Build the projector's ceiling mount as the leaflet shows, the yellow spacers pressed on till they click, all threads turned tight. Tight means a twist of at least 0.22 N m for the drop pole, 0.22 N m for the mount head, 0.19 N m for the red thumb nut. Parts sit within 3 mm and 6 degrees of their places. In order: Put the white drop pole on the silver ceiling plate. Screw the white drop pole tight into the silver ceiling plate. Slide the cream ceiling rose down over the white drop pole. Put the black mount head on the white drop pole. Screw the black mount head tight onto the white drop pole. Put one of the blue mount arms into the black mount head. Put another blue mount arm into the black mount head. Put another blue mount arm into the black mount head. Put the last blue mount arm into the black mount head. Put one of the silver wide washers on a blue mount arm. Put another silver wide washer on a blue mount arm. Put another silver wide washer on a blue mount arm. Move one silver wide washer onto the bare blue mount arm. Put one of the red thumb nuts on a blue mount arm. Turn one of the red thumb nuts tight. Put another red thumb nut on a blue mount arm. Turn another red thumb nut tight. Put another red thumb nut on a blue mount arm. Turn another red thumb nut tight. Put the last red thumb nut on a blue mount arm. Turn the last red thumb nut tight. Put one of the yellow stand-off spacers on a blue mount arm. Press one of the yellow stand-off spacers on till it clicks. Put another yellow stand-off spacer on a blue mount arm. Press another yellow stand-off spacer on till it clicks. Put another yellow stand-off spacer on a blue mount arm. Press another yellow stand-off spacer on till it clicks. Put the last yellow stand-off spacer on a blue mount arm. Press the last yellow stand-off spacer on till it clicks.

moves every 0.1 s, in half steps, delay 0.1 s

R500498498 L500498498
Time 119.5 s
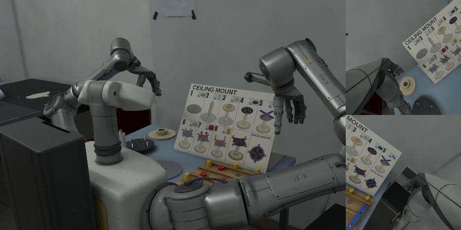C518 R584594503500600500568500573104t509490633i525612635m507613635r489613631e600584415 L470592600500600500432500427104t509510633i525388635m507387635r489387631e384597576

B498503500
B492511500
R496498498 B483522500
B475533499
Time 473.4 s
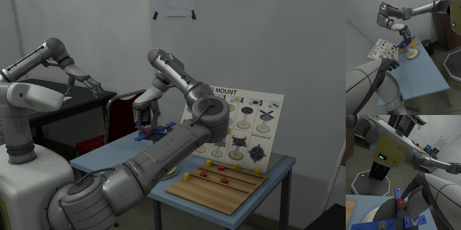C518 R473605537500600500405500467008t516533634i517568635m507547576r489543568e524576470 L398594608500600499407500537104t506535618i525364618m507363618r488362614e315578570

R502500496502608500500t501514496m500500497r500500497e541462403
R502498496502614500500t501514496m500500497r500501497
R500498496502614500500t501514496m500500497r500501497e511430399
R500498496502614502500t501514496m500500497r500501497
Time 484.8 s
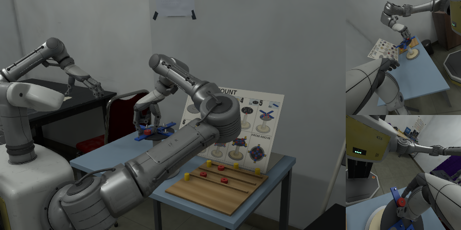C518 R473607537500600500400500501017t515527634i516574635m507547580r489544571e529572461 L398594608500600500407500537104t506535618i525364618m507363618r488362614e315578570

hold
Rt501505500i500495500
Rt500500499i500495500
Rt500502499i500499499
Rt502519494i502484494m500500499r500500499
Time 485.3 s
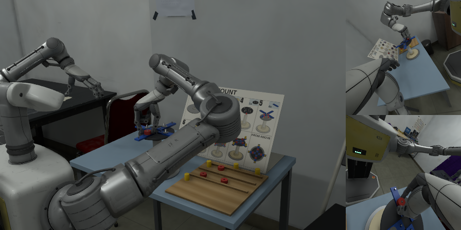C518 R473607537500600500400500501011t515531634i517570636m507547580r489544571e529572461 L398594608500600500407500537104t506535618i525364618m507363618r488362614e315578570

Rt504535487i505470487m500500497r500500497
Rt506544478i508461479m500500496
R500498496t505543479r500500497
Rt505542479i506461479m500500497r500500497
Rt505541479m500500497r500500497
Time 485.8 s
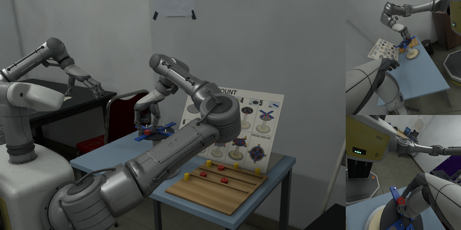C518 R473607538500600500400500501006t516535634i517568634m507547576r489544568e529572461 L398594608500600500407500537104t506535618i525364618m507363618r488362614e315578570

Rt505541479m500500497r500501497
Rt505541479m500500497r500501497
Rt505540479m500500497r500501497
Rt505540479m500500497r500501497
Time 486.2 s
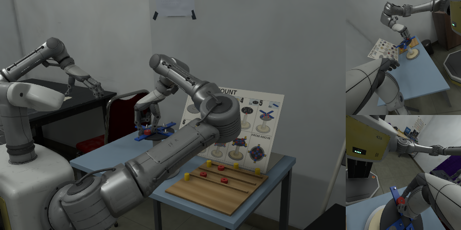C518 R473607538500600500400500501006t516535634i517568635m507547572r489545563e529572461 L398594608500600500407500537104t506535618i525364618m507363618r488362614e315578570

Rt505540479m500501497r500501498
Rt505540479r500501499
Rt505540479m500501498
Rt505540479m500501499
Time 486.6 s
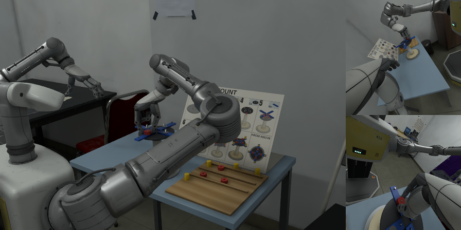C518 R473607538500600500400500501007t516535634i517568635m507548568r489546560e529572461 L398594608500600500407500537104t506535618i525364618m507363618r488362614e315578570

Rt505540479
R499498494500508500500t505540480
R499498494500516500500t505540480
R499498494500524500500t505540479
R499498494500528500500t505540479
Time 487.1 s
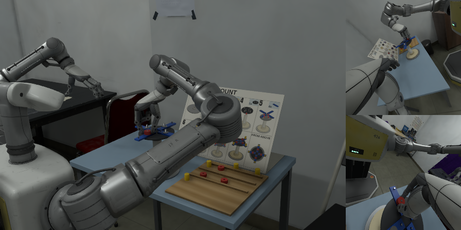C518 R474607538500600500400500507007t516535634i517568635m507549568r489546560e529572460 L398594608500600500407500537104t506535618i525364618m507363618r488362614e315578570

R499498494500528500500t505540479e506484476
R497498494500522500500t505540479
R497496494500514500500t505540479
Rt505540479
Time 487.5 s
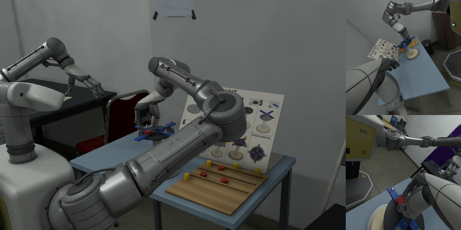C518 R474607538500600500403500524007t516535634i518568635m507549568r489546560e531569455 L398594608500600500407500537104t506535618i525364618m507363618r488362614e314577570

R497498494t505540480
Rt505540480
Rt505540480
Rt505540480
Rt505540480
Rt505540480
Rt504532486i505470486
R497496494t501511497i501489497
Rt500499500i501500500
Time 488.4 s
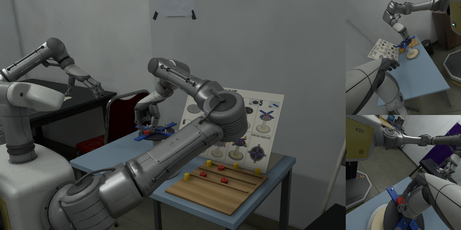C518 R474607538500600500404500526007t516535634i517567634m507549568r489546560e531569454 L398594608500600500407500537104t506535618i525364618m507363618r488362614e314577570

Ri501501500
R498496496
Rt500501499i500501500
Rt500499499i500503500
Rt500496499i500506500m500499504r500499503
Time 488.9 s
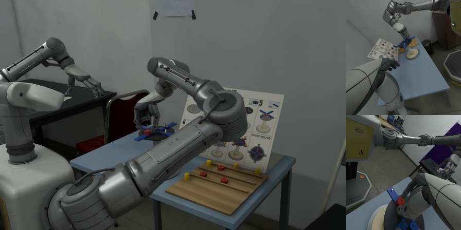C518 R473606537500600500404500527012t515531634i518570635m507549568r489546560e531569454 L398594608500600500407500537104t506535618i525364618m507363618r488362614e315577570

Rt499495500i499505500m500498507r500498506
Rm500498508r501497507
Rt500499501i499500501m500500507r500499506
Rm500500505r500500504
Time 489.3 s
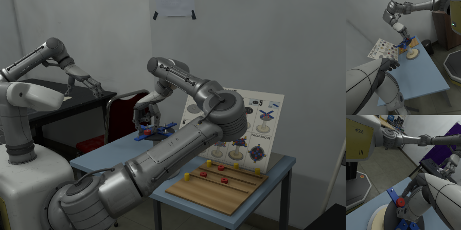C518 R473606537500600500404500527019t515526634i517575635m507546576r489543567e531569454 L398594608500600500407500537104t506535618i525364618m507363618r488362614e315578570

Ri500498500r500500503
hold
Ri500499500m500501501
Rt500502500i499499500
R500500496t501505500i500495500
R501500494t501505500
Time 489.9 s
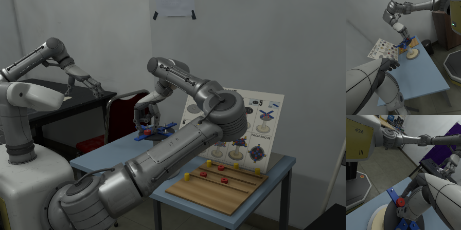C518 R473606537500600500404500527016t515528634i516574635m507547580r489543571e531569454 L398594608500600500407500537104t506535618i525364618m507363618r488362614e315578570

R501500494t501505500i500495500
Rt500499500i500495500
Rt501507498i501493498
Rt502524491i504477491m500500497r500501498
Rt505539483i507465482r500500497
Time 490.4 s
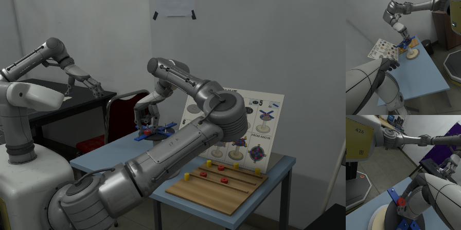C518 R473607537500600500404500527010t515532634i517568635m507547580r489543571e531569454 L398594608500600500407500537104t506535618i525364618m507363618r488362614e315578570

Rt505542480i508461479m500500496r500500497
Rt505541480m500500497r500500497
Rt505541480i508461479m500500497r500500497
Rt505541480m500500497r500500497
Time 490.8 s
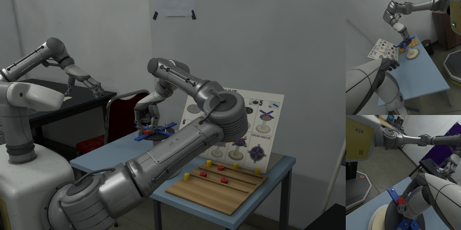C518 R473607537500600500404500527007t516534634i517567635m507548575r489544567e531569454 L398594608500600500407500537104t506535618i525364618m507363618r488362614e315578570

Rt505541480i508460478m500500497r500501497
Rt505541480m500500497r500501497
R500498498500500500500t505541480m500500497r500501497
R498498496500512500500t505541480m500500497
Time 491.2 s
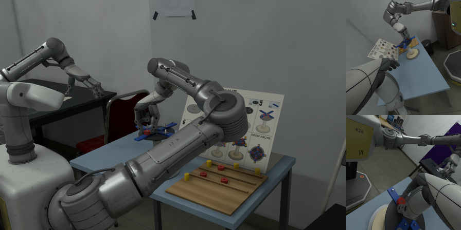C518 R473607537500600500404500527007t516534634i517567635m507548571r489545563e531569454 L398594608500600500407500537104t506535618i525364618m507363618r488362614e315577570

R498498496500524500500t505540480m500500497r500501498
R500498496502530498500t505541479m500501498
R498498496502528500500t505540480r500501499
R498498496500518500500t505540480e499486486
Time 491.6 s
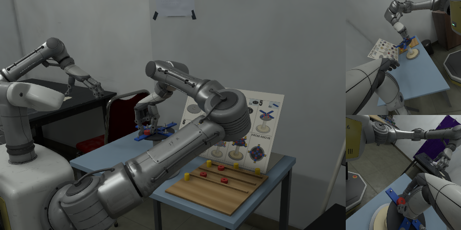C518 R473607537500600500409500542007t516534634i518567635m507548568r489546560e532567450 L398594608500600500407500537104t506535618i525364618m507363618r488362614e315577570

R500498496500508500500t505540480
Rt505540480
Rt505540480
Rt505540480
Rt505540480
Rt505540480
Rt505540480
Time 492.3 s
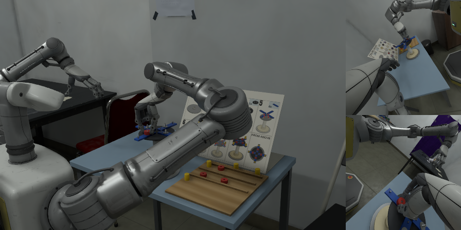C518 R473607537500600500412500547007t516534634i518567635m507549568r489546560e532565448 L398594608500600500407500537104t506535618i525364618m507363618r488362614e315577570

R498498498500502500500t505540480
R498498498500510500500t505540480
R500498496500518500500t505540480
R500498496500522500500t505541480i507461479
R500498496500522500500t505540480
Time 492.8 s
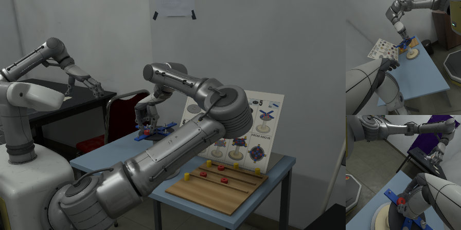C518 R473607537500600500416500554007t516534634i518567635m507549568r489546560e532564447 L398594608500600500407500537104t506535618i525364618m507363618r488362614e315577570

Rt505540480
R500498496502506500500t505541480
Rt505540480
Rt505541480
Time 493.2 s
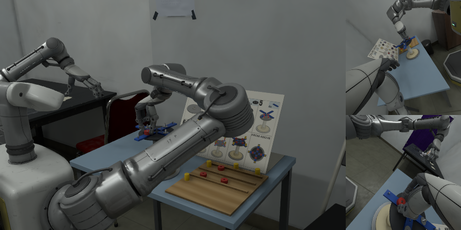C518 R473607537500600500420500560007t516534634i517567635m507549568r489546560e532562444 L398594608500600500407500537104t506535618i525364618m507363618r488362614e315578570

Rt505540480
Rt505540480
Rt505540480
Rt505540480
R500498498500502500500t505540480
R500498498500510500500t505540480
R500498498500518500500t505541480
R500498496500522500500t505541480e491476485
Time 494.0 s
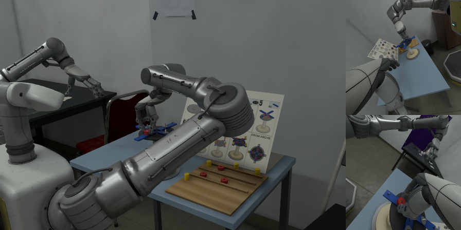C518 R473607537500600500423500563007t516534634i517567635m507549568r489546560e532562444 L398594608500600500407500537104t506535618i525364618m507363618r488362614e315577570

R498498496500522500500t505540480
Rt505540480
R500498496502506500500t505541480
Rt505541480
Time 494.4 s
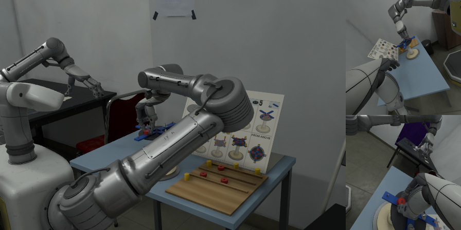C518 R473607537500600500430500572007t516534634i517566635m507549568r489546560e530557441 L398594608500600500407500537104t506535618i525364618m507363618r488362614e315578570

Rt505541480
Rt505540480
Rt505541480
Rt505541480
Rt505541480
R500498498500504500500t505541480
R500498498500512500500t505541480
R500498498500518500500t505541480
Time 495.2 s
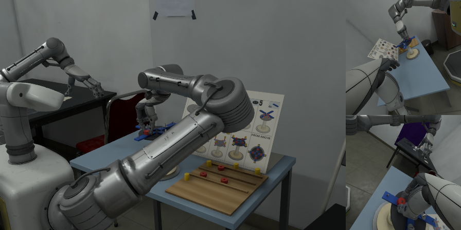C518 R473607537500600500431500572007t516534634i518566635m507549568r489546560e530557441 L398594608500600500407500537104t506535618i525364618m507363618r488362614e315578570

R500498498500522498500t505541480
R498498498500522500500t505541480
R500498496500514500500t505541480
Rt506541479i507462479
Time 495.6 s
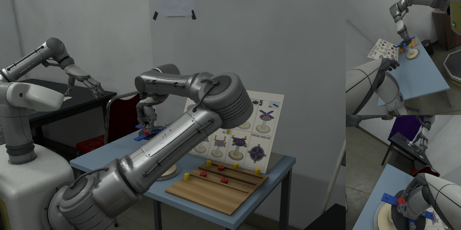C518 R473607537500600500442500581007t516534634i518566635m507549568r489546560e529554439 L398594608500600500407500537104t506535618i525364618m507363618r488362614e315578570

Rt506541480
Rt506541480
Rt506541480
Rt506541480
Rt506541480
Rt506541480
R500498498500504500500t506541480
R500498498500512500500t506541480
R500498498502520500500t506541479
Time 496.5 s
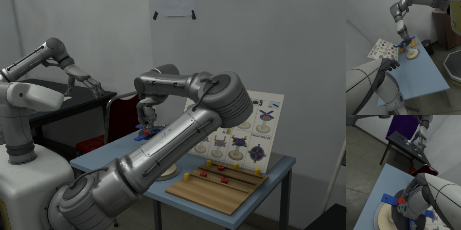C518 R473607537500600500443500582007t516534634i518566635m507549568r489546560e529554438 L398594608500600500407500537104t506535618i525364618m507363618r488362614e315578570

R500498496502522500500t506541479
R498498496500522500500t506541479
Rt506541480
Rt506541479
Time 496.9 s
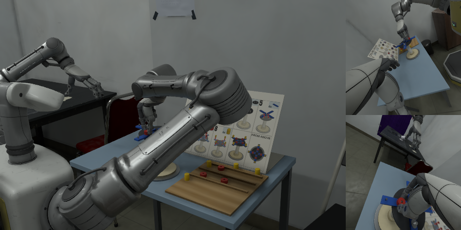C518 R473607537500600500454500589007t516534634i518566635m507549568r489546560e527550437 L398594608500600500407500537104t506535618i525364618m507363618r488362614e315578570

Rt507541479
Rt507541479
Rt507541479
Rt507541479
Rt507541479
Rt507541479
R500498498500504500500t507541479
R500498498500512500500t507541479e490486497
R500498496502520500500t507541479
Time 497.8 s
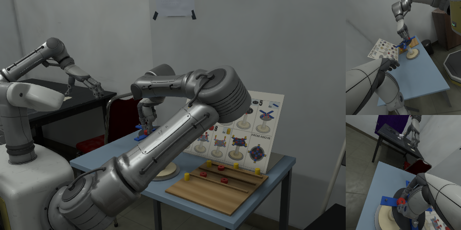C518 R473607537500600500456500590007t516534634i518566635m507549568r489546560e527550437 L398594608500600500407500537104t506535618i525364618m507363618r488362614e315578570

R500498496502524498500t507541479
R500498496500522498500t507541479
R500498498500514500500t507541479
Rt507541479
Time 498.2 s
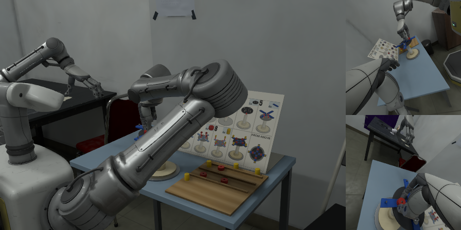C518 R473607537500600500468500595007t516534634i518566635m507549568r489546560e524546435 L398594608500600500407500537104t506535618i525364618m507363618r488362614e315578570

R500498496500504500500t507541479
Rt507541479
Rt507541479
Rt507541479
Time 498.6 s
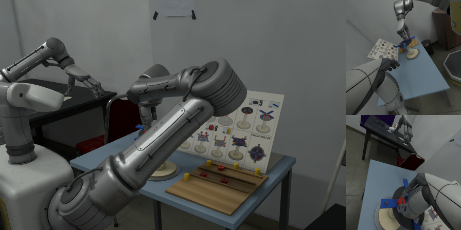C518 R473607537500600500471500596007t516534634i518566635m507549568r489546560e524545435 L398594608500600500407500537104t506535618i525364618m507363618r488362614e315578570

Rt507541479
Rt507541479
hold
R500498498500510500500
R500498498500520500500
R500498496500524500500
R500498498502522500500
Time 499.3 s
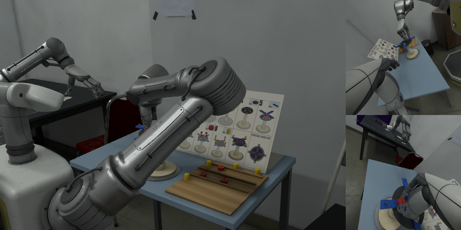C518 R473607537500600500478500598007t516534634i518566635m507549568r489546560e522544435 L398594608500600500407500537104t506535618i525364618m507363618r488362614e315578570

R500498498502516500500
hold
hold
hold
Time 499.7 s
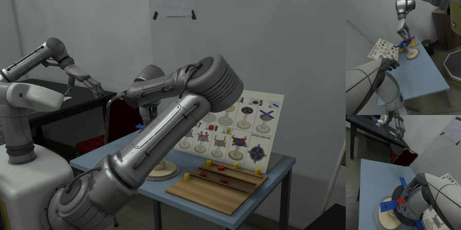C518 R473607537500600500486500599007t516534634i518566635m507549568r489546560e521543435 L398594608500600500407500537104t506535618i525364618m507363618r488362614e315578570

hold
R500498496500510500500
R500498496500520500500
R498498498500524500500e481480506
R498496498500524500500
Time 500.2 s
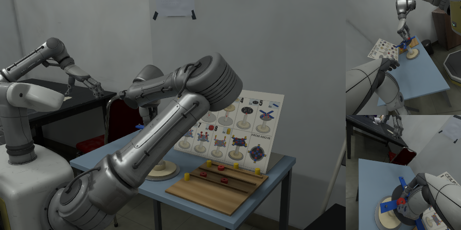C518 R473607537500600500491500600008t516534634i519566635m507549568r489546560e521542435 L398594608500600500407500537104t506535618i525364618m507363618r488362614e315578570

hold
hold
R500498496
hold
R500498498500504500500
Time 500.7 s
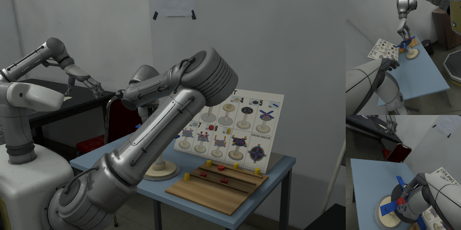C518 R473607537500600500501500600008t516534634i519566635m507549568r489546560e519539435 L398594608500600500407500537104t506535618i525364618m507363618r488362614e315578570

hold
hold
R500498496500512500500
R500498496500520500500
R498498498500526498500
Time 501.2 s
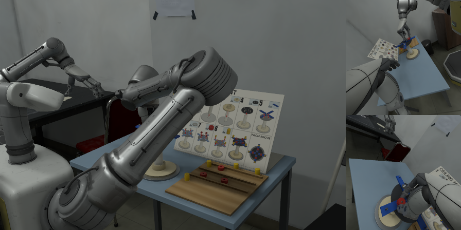C518 R473607537499600500505500600008t516534634i519566635m507549568r489546560e518539435 L398594608500600500407500537104t506535618i525364618m507363618r488362614e315578570

R498498498500524498500
R500498496500516500500
hold
Rt509542479i506462480
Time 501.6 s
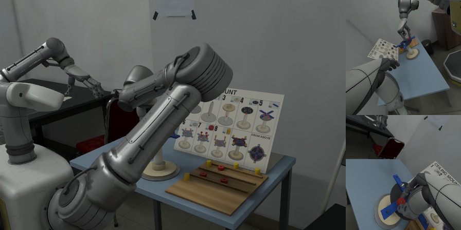C518 R473607537500600500517500599008t516534634i519566635m507549568r489546560e516537436 L398594608500600500407500537104t506535618i525364618m507363618r488362614e315578570

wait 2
R500496498t505523492i502479492
R500494498t500499500i500499500
Ri500501500
R500494496500498500500
R500492496500474500500t500501500i500500499
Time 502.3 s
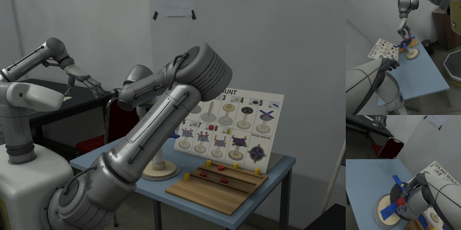C518 R473606537500600500517500599011t515531634i518568635m507549568r489546560e516537436 L398594608500600500407500537104t506535618i525364618m507363618r488362614e315578570

R500492496500444500500t500500499i500500499
R500496498500418500500t499496499i500504500m500500501r500500501
R502498498500402500500t499494500i499507501m500499505r500498505e565586518
R502498498500394502500t499496501m499498508r500499506
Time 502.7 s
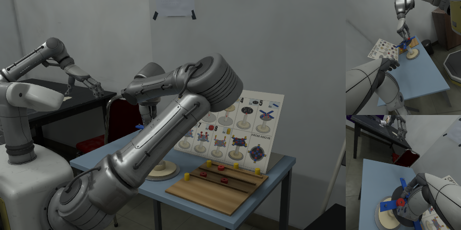C518 R473605537501600499474501597015t515529633i518572635m507549569r489546561e521543435 L398594608500600500407500537104t506535618i525364618m507363618r488362614e315578570

R502500498500390502500i499502500m499498508r500499506
R498502498500388502500t500501500i499499500m500500506r500499506
R496504498498388502500m500500502e506586595
R498504498498400502500m500500502r500499503
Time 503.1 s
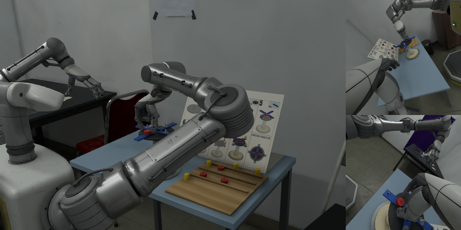C518 R474606537501600501414501550018t515527634i517575636m507547578r489544569e532563445 L398594608500600500407500537104t506535618i525364618m507363618r488362614e315578570

R498504498498418502500m500500502
R498502496498450502500
R498502496498480500500
hold
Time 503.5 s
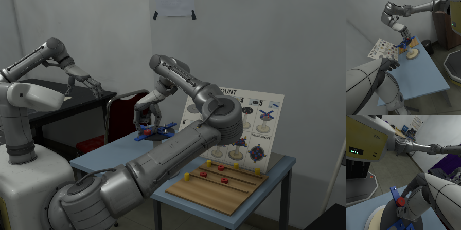C518 R473606537499600500400499504017t515527634i517575636m507547580r489543571e530573460 L398594608500600500407500537104t506535618i525364618m507363618r488362614e315578570

hold
hold
R500498498
hold
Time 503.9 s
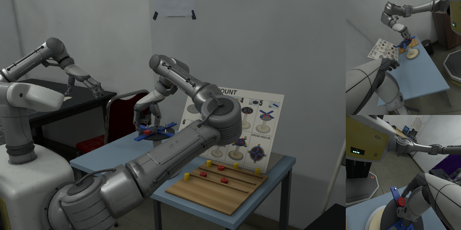C518 R473607537500600500400500504017t515527634i517575636m507547580r489543571e529574461 L398594608500600500407500537104t506535618i525364618m507363618r488362614e315578570

hold
Ri499498500
Rt501504500i500495500
Ri500494500
Ri500494500
Rt500503501i500494500
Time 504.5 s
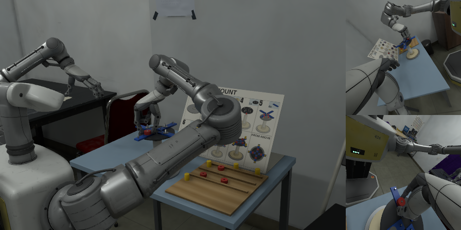C518 R473607537500600500400500504012t515531634i517570636m507547580r489543571e529573461 L398594608500600500407500537104t506535618i525364618m507363618r488362614e315578570

Rt501503500i500499499
Rt501504500
R500500498t501514496i503482495m500500499r500500499
Rt503529489i506466487m500500497r500500497
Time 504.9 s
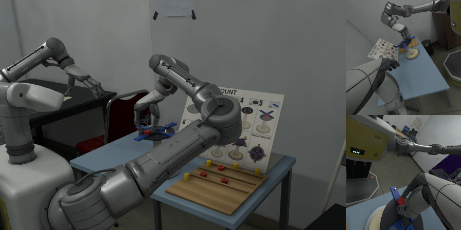C518 R473607537500600500400500504009t516533634i516569635m507547580r489543571e529573461 L398594608500600500407500537104t506535618i525364618m507363618r488362614e315578570

Rt505541479i509455476m500500496
Rt505541479m500500496r500500497
Rt506542478m500500497r500500497
Rt505542479i509456475m500500497r500500497
